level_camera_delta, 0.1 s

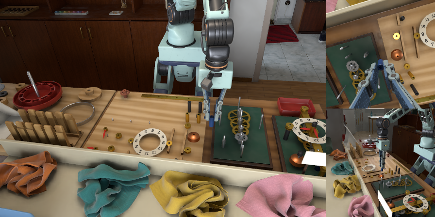R 129 533 647, 0 100 1, -98 -1 20, 15. Base. Camera 681, -4 61 79, 100 6 0

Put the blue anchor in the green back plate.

R547502474499500500493 B500500500
